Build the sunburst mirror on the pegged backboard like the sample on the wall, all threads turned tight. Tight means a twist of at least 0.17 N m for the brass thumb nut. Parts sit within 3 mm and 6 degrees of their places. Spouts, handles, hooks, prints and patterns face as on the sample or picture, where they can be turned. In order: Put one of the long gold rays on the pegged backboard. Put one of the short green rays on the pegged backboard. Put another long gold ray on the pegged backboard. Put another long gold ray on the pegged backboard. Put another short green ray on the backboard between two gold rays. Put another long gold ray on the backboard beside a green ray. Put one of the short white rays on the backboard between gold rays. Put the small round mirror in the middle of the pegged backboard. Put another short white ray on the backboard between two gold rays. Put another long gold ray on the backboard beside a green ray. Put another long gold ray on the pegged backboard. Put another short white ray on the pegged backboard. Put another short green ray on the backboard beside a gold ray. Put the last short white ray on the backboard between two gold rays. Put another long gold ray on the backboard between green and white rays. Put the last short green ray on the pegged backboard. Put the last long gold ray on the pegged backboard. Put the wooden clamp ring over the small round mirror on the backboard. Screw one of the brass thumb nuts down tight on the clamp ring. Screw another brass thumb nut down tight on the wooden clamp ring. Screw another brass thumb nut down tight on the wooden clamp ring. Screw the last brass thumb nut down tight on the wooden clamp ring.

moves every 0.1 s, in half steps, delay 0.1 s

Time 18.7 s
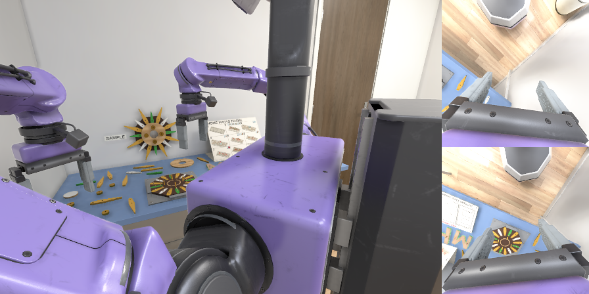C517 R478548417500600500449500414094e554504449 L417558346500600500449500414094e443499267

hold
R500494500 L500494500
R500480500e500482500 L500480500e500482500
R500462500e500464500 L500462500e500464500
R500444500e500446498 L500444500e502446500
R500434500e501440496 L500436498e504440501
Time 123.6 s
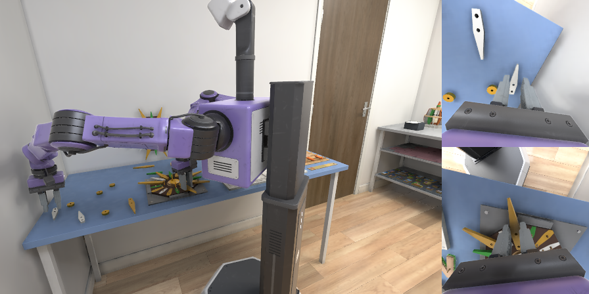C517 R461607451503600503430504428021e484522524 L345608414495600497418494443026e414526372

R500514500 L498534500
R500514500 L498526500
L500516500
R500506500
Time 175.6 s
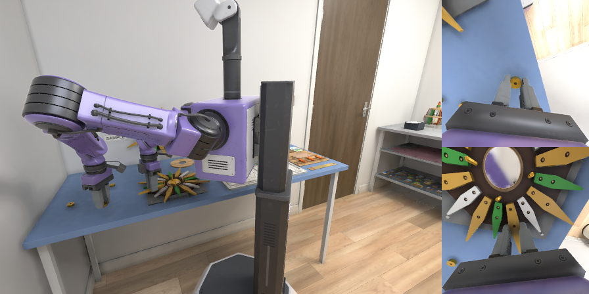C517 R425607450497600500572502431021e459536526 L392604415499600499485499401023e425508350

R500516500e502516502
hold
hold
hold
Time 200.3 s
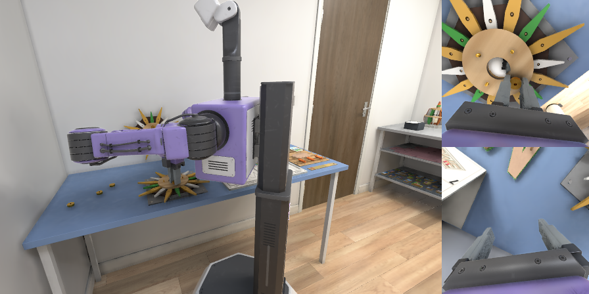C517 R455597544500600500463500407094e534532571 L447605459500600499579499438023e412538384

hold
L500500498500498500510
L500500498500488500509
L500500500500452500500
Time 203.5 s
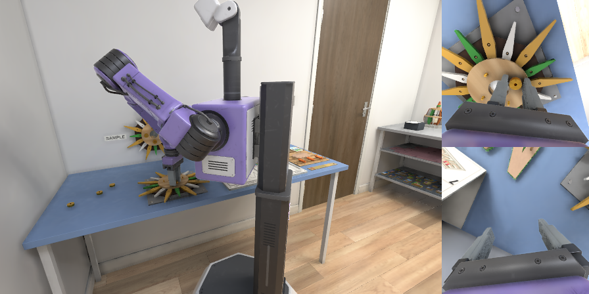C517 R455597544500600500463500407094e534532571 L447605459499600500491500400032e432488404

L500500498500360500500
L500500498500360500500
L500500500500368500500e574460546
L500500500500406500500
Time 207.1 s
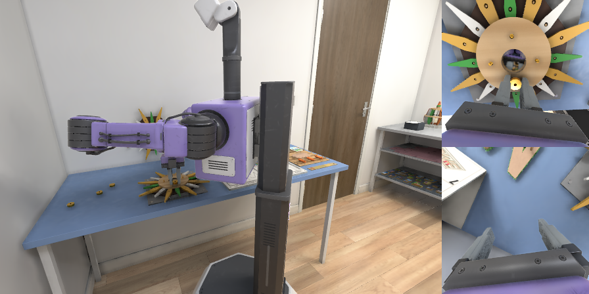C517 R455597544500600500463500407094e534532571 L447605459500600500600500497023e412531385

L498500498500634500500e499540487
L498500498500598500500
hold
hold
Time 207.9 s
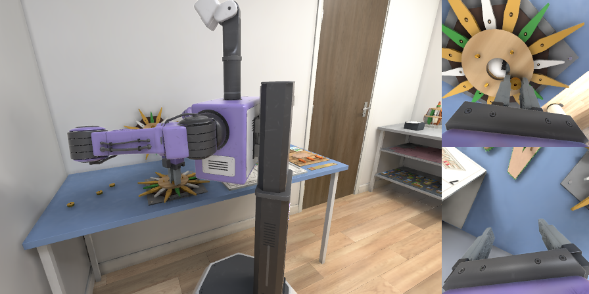C517 R455597544500600500463500407094e534532571 L447605459500600499579499438023e412537384

L498500498500496500509
hold
L500498500500492500500
L502498500500458500500
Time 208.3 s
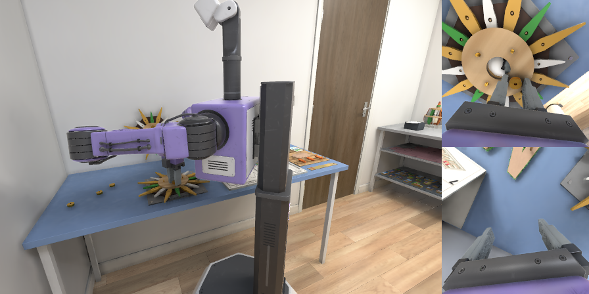C517 R455597544500600500463500407094e534532571 L447605459500600499580500440032e412537384

L502498500500416500500e499478506
L500498500500380500500
L500498500500364500500e501464506
L500498500500360500500
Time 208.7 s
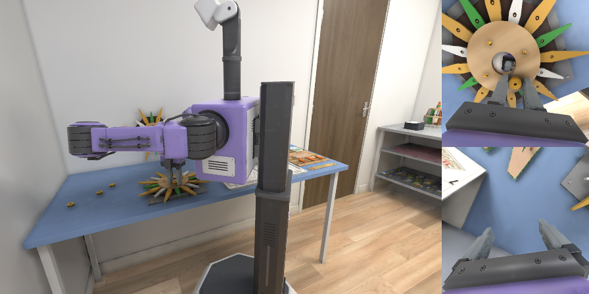C517 R455597544500600500463500407094e534532571 L447605459500600500599500489032e412532385

L502500500500360500500e502462509
L500500500500360500500
L500500500500360500500e504466509
L500500500500360500500
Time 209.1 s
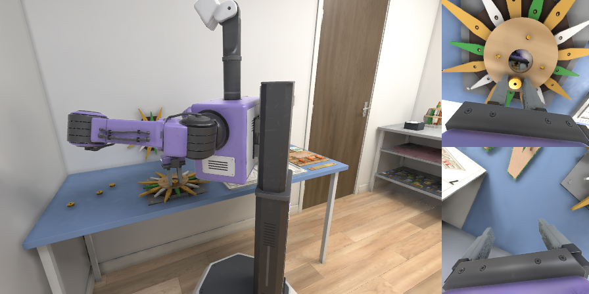C517 R455597544500600500463500407094e534532571 L447605459500600500572500570032e413525387

L500500498500360500500e508462512
L500500500500360500500
L500500500500360500500e509458512
L500498500500358500500
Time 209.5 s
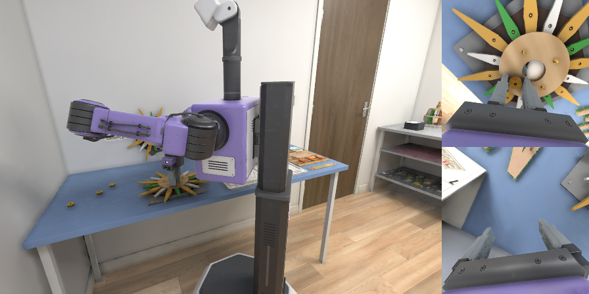C517 R455597544500600500463500407094e534532571 L447605459500600500511500599032e414519388

L500498500500358500500e511456513
L500498500500358500500
L500500500500360498500e515458516
L500500500500360498500
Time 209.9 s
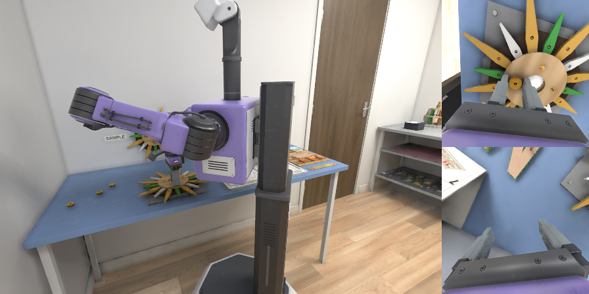C517 R455597544500600500463500407094e534532571 L447605459500600501430499571032e416511391

L500500500500360498500e520454519
L500500500498360500500e520456521
L500500500498360500500
L500500500498360500500
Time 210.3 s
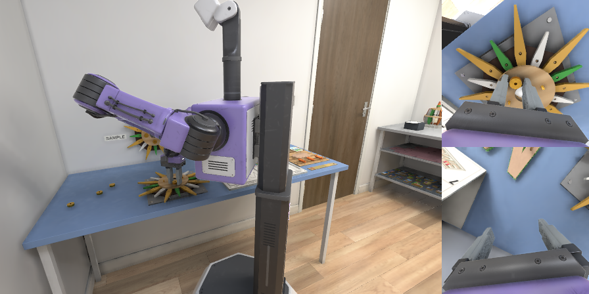C517 R455597544500600500463500407094e534532571 L447605459500600500401500511032e420504395

L500500500500360500500e533448528
L500500498500360500500
L500500498500360500500e537452527
L498498498500360500500
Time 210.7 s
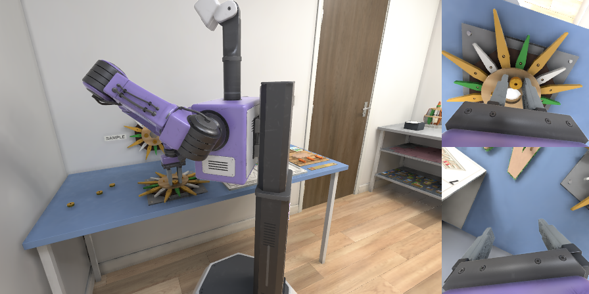C517 R455597544500600500463500407094e534532571 L447605459499600500428500430032e425495399

L500498500500358500500e546452533
L500500500500358500500
L500500500500360500500e553454537
L500500500500360500500
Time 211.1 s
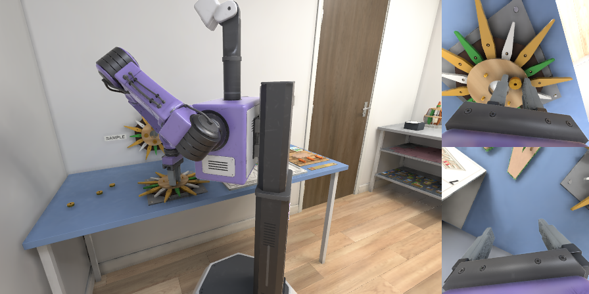C517 R455597544500600500463500407094e534532571 L447605459500600500489499401032e434487405

L500500500500360500500e559460536
L500500500500360500500
L500500500500368500500
L498500500500406500500
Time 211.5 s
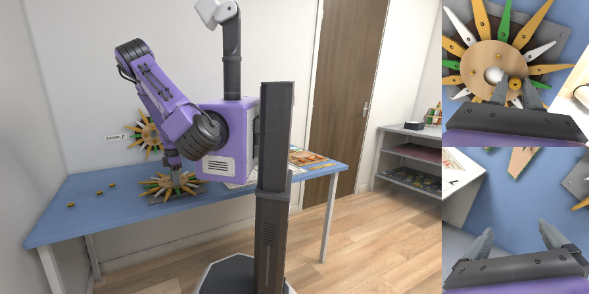C517 R455597544500600500463500407094e534532571 L447605459500600499569499427032e444481412

L500498500500458500485
L500500500500528500500e482506488
L500500498500584500500
L500500498500622500500e437530461
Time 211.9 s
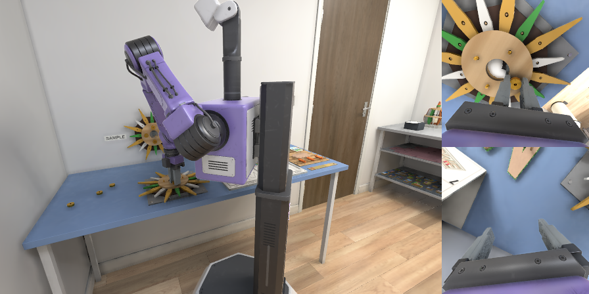C517 R455597544500600500463500407094e534532571 L447605459500600499566499424023e444481412

L500500498500636500500
L500500500500640500500e432542456
L500500500500640498500
L500500500500640498500
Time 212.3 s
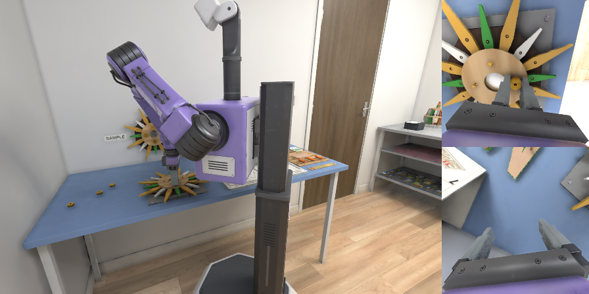C517 R455597544500600500463500407094e534532571 L447605459499600499495499400023e434487406

L500500500500640498500e442552458
L500500500500640498500
L500500500500640498500e449556462
L500500500500640498500e455556465
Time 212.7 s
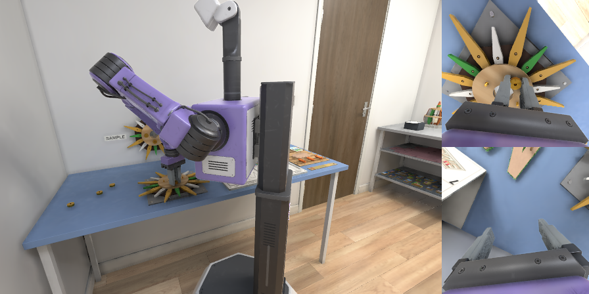C517 R455597544500600500463500407094e534532571 L447605459499600500419499441023e426495400

L500500500500640500500
L500500500500640500500e464556469
L500500500500640500500
L500500500500640500500e471556473
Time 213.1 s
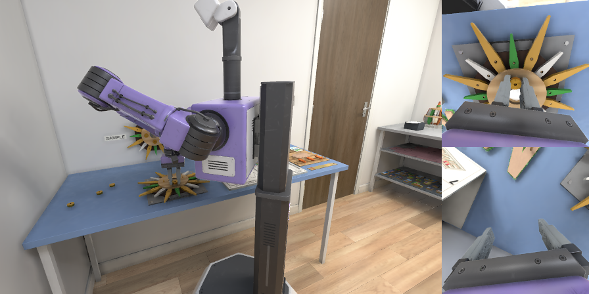C517 R455597544500600500463500407094e534532571 L447605459499600500400499505023e420504395

L500500500500640500500
L502500500500642500500e478552479
L502500500500642500500
L502500500500640500500e482550479
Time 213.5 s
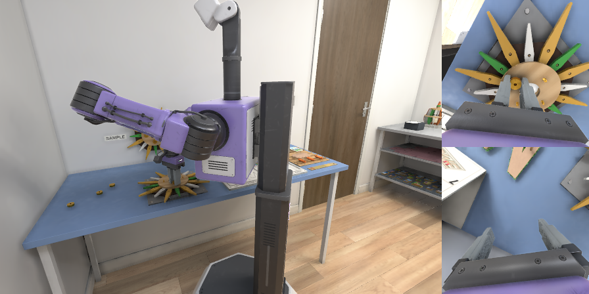C517 R455597544500600500463500407094e534532571 L447605459500600500433499575023e416512391

L502500500500640500500
L502500500500640500500e487548485
L502500500500640500500
L502500500500640500500e491544488
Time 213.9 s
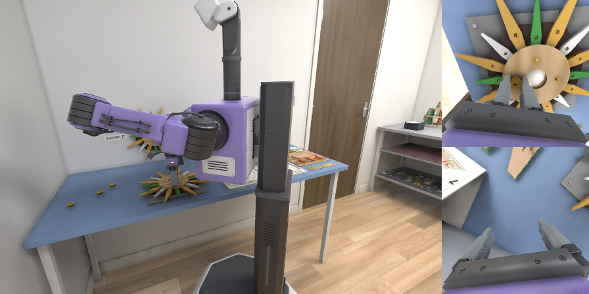C517 R455597544500600500463500407094e534532571 L447605459500600500515500599023e414519388

L500500500500640500500
L500500498500642500500e494546490
L500500498500642500500
L500500498500642500500e496546491
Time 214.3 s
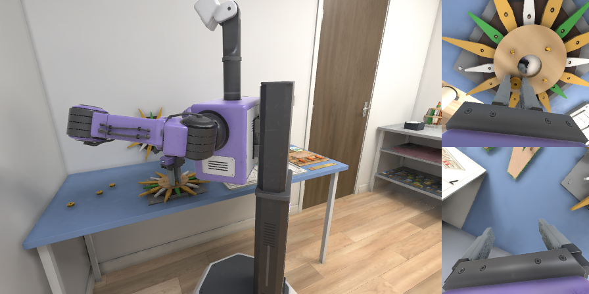C517 R455597544500600500463500407094e534532571 L447605459500600500581500559023e413526386

L500500498500640500500
L500500498500640500500e498546491
L500500498500640500500
L500500498500640500500
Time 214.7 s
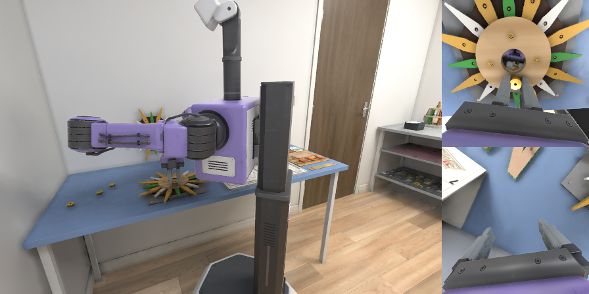C517 R455597544500600500463500407094e534532571 L447605459500600500600500495023e412532385

L500500498500634500500e500536492
L500500498500598500500
hold
L500500498500520500500
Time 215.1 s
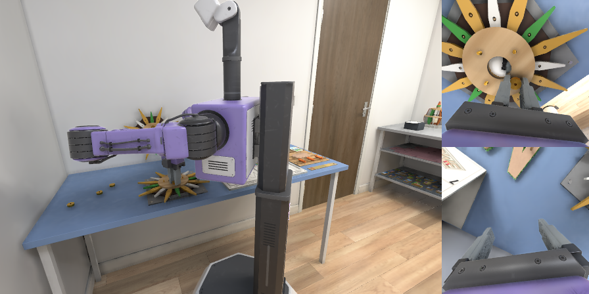C517 R455597544500600500463500407094e534532571 L447605459500600499579500439023e412537384

hold
hold
hold
L500500498500498500510
L500500498500488500509
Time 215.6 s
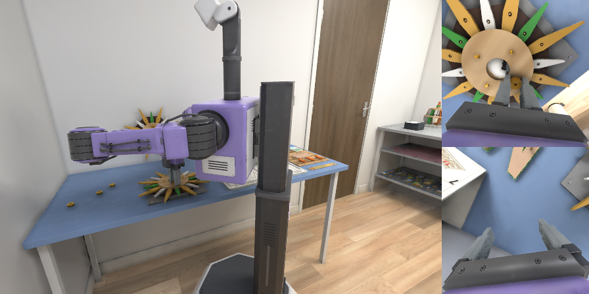C517 R455597544500600500463500407094e534532571 L447605459500600499578500437023e412537384

L500500498500452500500
L500500498500410500500e499476504
L500500498500376500500
L500500498500362500500e501464506
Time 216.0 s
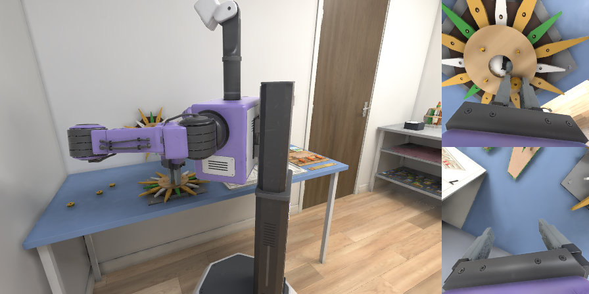C517 R455597544500600500463500407094e534532571 L447605459500600499598500478032e412534385

L500500500500358500500
L500498500500358500500e504464511
L500500500500358500500
L500498500500358500500e506464512
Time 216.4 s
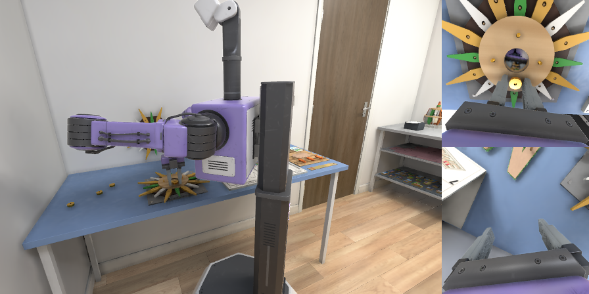C517 R455597544500600500463500407094e534532571 L447605459500600500584500555032e412528386

L500500500500360500500
L500500500500360500500e506462512
L500500500500360500500
L500500500500360500500e508460512
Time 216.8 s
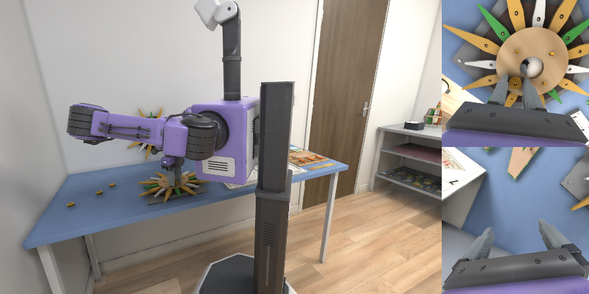C517 R455597544500600500463500407094e534532571 L447605459500600500530500595032e413521388

L500498500500360500500
L500500500500360500500e511458515
L500500500500358500500
L500500500500358498500e515458516
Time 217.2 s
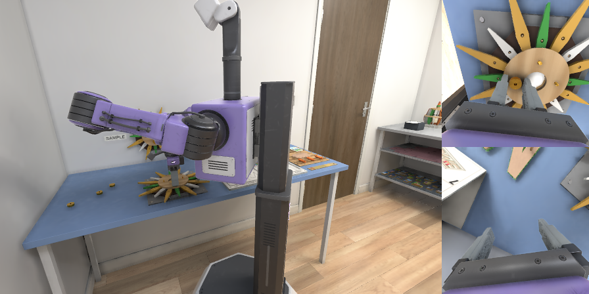C517 R455597544500600500463500407094e534532571 L447605459500600501454499589032e415514390

L500500500500358498500
L500500500500360498500e518456519
L500498500498360500500e520456521
L500498500498360500500
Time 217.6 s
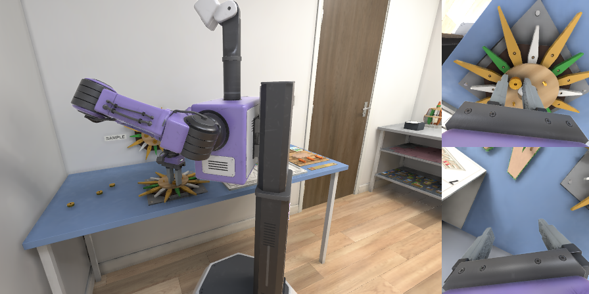C517 R455597544500600500463500407094e534532571 L447605459500600501405500530032e418507393

L500498500498360500500e527452525
L500500500500360500500
L500500498500360500500e533450526
L500500498500360500500
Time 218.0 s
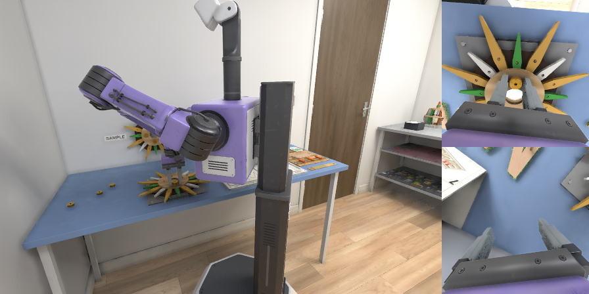C517 R455597544500600500463500407094e534532571 L447605459500600500416500445032e423498398

L500500498500360500500e540450530
L498500500500360500500
L500500500500360500500e548452534
L500498500500360500500
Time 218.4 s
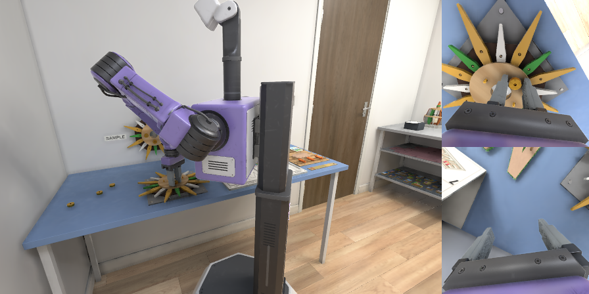C517 R455597544500600500463500407094e534532571 L447605459500600500470500405032e430490403

L500500500500360500500e555456537
L500500500500360500500
L500500500500360500500e561464539
L500500500500366500500e572462543
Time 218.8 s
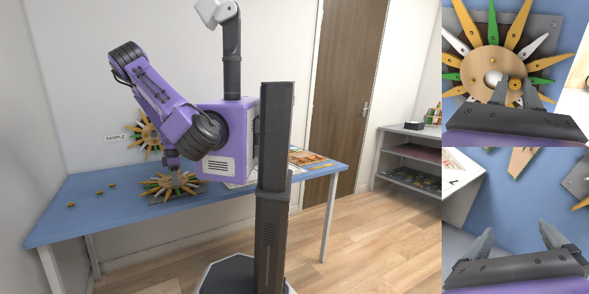C517 R455597544500600500463500407094e534532571 L447605459500600499554500416032e440483410

L500500500500404500500
L498500500500456500485
L500500500500524500500
L500498498500578500500
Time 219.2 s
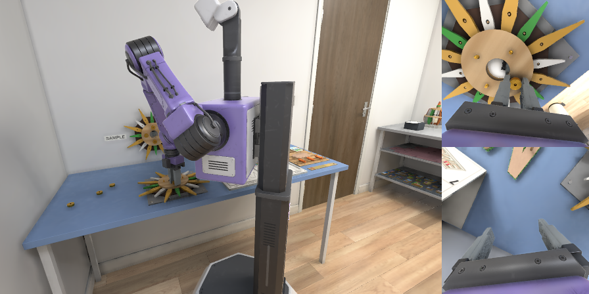C517 R455597544500600500463500407094e534532571 L447605459500600499572500431024e446480413

L500498498500612500500
L500498498500626500492e443530464
L500498500500630500500
L500498500500630500500
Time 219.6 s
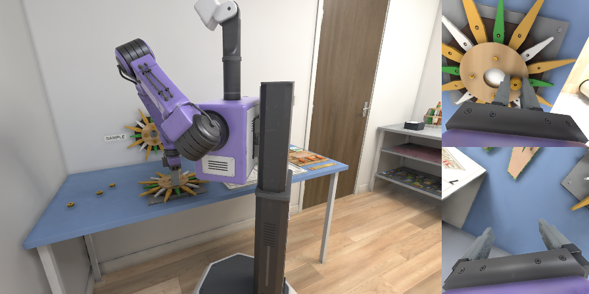C517 R455597544500600500463500407094e534532571 L447605459499600499512499401024e439484409

L500498500500628500500e440544459
L500498500500628500500
L500498500500628498500
L500498500500630498500e451550462
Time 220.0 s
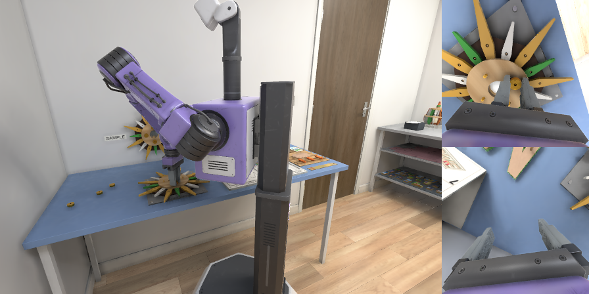C517 R455597544500600500463500407094e534532571 L447605459499600500452499412024e430491403

L500498500500630498500
L500498500500632500500e457552463
L500498500500632500500
L500498500500626500500e466550470
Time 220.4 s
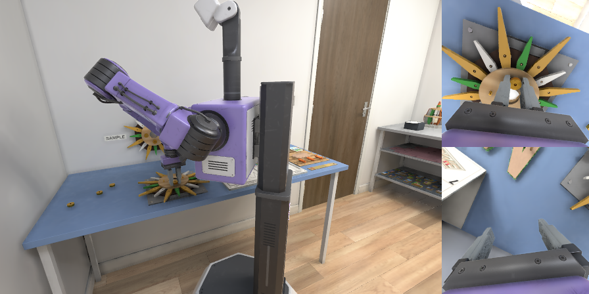C517 R455597544500600500463500407094e534532571 L447605459499600500404499473024e423498398

L500498500500592500500
L500498500500554500500
hold
hold
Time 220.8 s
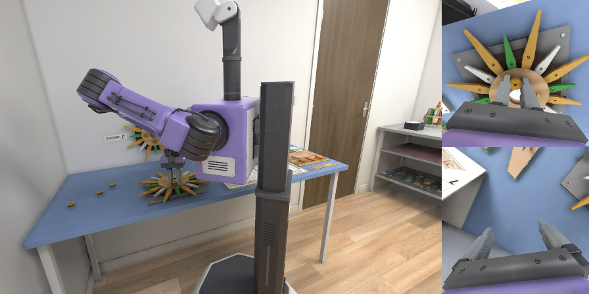C517 R455597544500600500463500407094e534532571 L447605459499600500400499502024e420503395

hold
hold
L500498500500506500510
L500498500500506500508
hold
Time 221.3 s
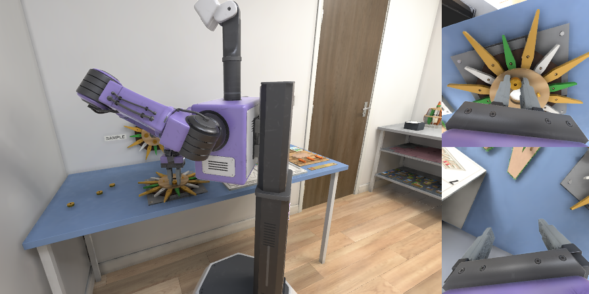C517 R455597544500600500463500407094e534532571 L447605459499600500400499504034e420503395

hold
L500492498
L500478500
L483466502500494500500
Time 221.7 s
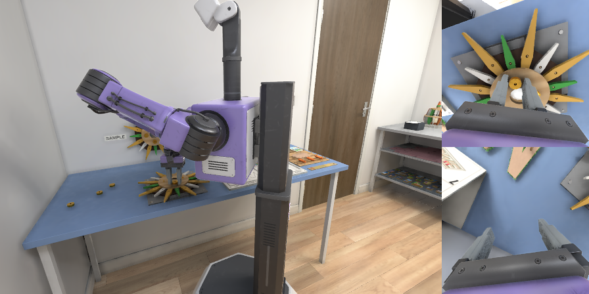C517 R455597544500600500463500407094e534532571 L447605459499600500400499505032e420502395

L453466508500482500500
L424474511500470498500e496498472
L402486514500460498500e493508478
L394496515500454500504e491514484
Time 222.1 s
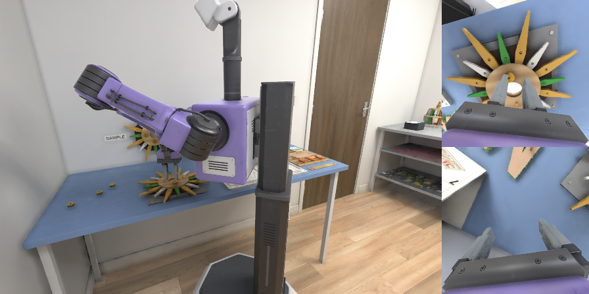C517 R455597544500600500463500407094e534532571 L440599460500600500400500495032e420501391

L392500516500452500500e494514492
L392500516500452502500e494514499
L392498516500452500500
L392500516500452500500
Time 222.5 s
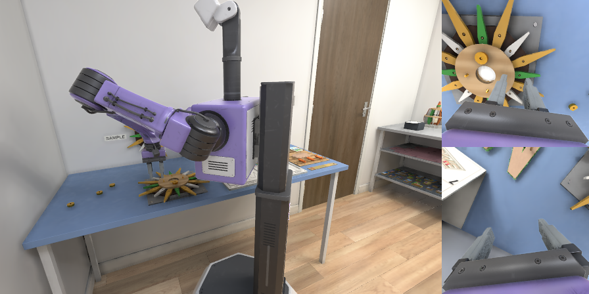C517 R455597544500600500463500407094e534532571 L420599463500600500406500466036e419503390

L392500516500452500500
L392500516500452502500e494520519
L394498517500452502500
L394500517502452502500
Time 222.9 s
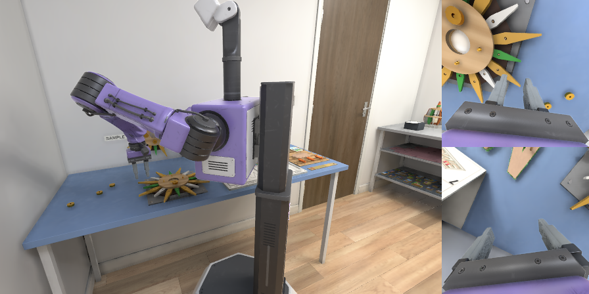C517 R455597544500600500463500407094e534532571 L405599466500600500417500445036e418506393

L392500514502452500500
L392500516502452500500
L392498516500452500500e495540540
L394504517500452502500e496548546
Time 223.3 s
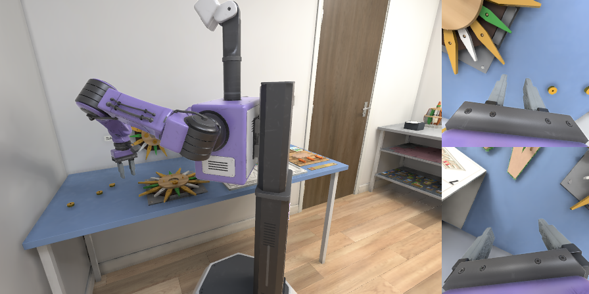C517 R455597544500600500463500407094e534532571 L385599469500600500437500422036e418511399

L398510515500452502500
L415520511500460502500
L447530508500474502500
L474532504
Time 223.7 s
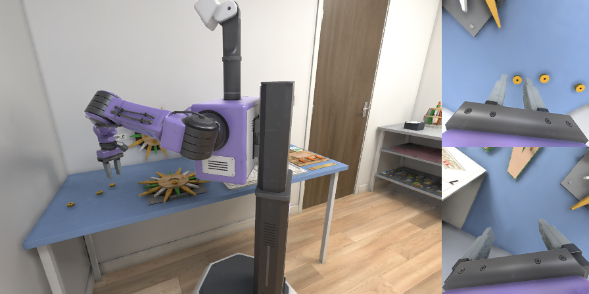C517 R455597544500600500463500407094e534532571 L371601471500600500456500410036e417520407

L493524503
L498512500
hold
hold
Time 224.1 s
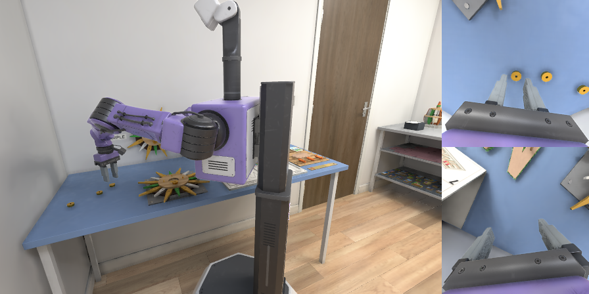C517 R455597544500600500463500407094e534532571 L370605471500600500458499409036e417522408

L500502500
hold
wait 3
L500508498
L499520496
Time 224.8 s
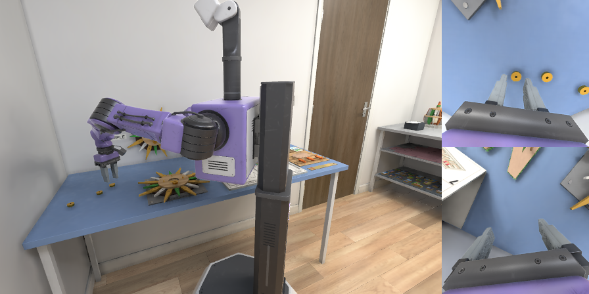C517 R455597544500600500463500407094e534532571 L370605471499600500458499409036e417522408

L499532496500498500500
L498536498
L500532500
L500526500
